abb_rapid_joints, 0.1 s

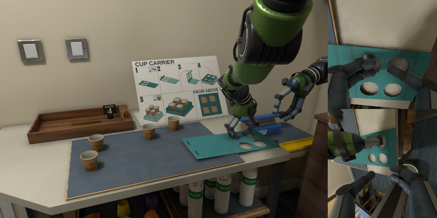R joints 23 1 87 71 -104 82, 457 -193 937, 7 53 -84, -11 -84 -54, 32, tips 0 -25 145, 12 24 147, -12 24 147. L joints -29 31 37 41 -59 93, 539 -98 827, 0 4 -100, -12 -99 -4, 25, tips 0 21 129, 12 -20 131, -12 -20 131. Torso joints 776. Base. Camera -83 502 1257, 85 -38 -36, -41 -91 -2
T_ROB_R: MoveAbsJ [23.0,0.6,86.5,71.1,-104.1,82.2], vmax, fine, tool0;
T_ROB_R: g_MoveTo 32.1;
T_ROB_R: Set_thumb [0.0,-24.8,145.5];
T_ROB_R: Set_index [11.5,24.4,146.9];
T_ROB_R: Set_middle [-11.5,24.4,146.9];
T_ROB_L: MoveAbsJ [-28.8,31.1,37.2,41.4,-59.5,93.0], vmax, fine, tool0;
T_ROB_L: g_MoveTo 24.6;
T_ROB_L: Set_thumb [0.0,21.4,129.1];
T_ROB_L: Set_index [11.5,-20.3,130.7];
T_ROB_L: Set_middle [-11.5,-20.3,130.7];
Set_torso [775.8];
Set_base [0.0,0.0,0.0];

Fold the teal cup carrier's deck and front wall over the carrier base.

T_ROB_R: g_MoveTo 32.0;
T_ROB_R: Set_thumb [0.0,-24.7,145.8];
T_ROB_R: Set_index [11.5,24.3,146.9];
T_ROB_R: Set_middle [-11.5,24.3,146.9];
T_ROB_L: MoveAbsJ [-28.8,32.3,33.6,42.3,-57.7,91.2], vmax, fine, tool0;
T_ROB_L: g_MoveTo 24.7;
T_ROB_L: Set_thumb [0.0,21.6,129.2];
T_ROB_L: Set_index [11.5,-20.6,130.8];
T_ROB_L: Set_middle [-11.5,-20.6,130.8];
Set_base [0.1,-0.1,0.0];
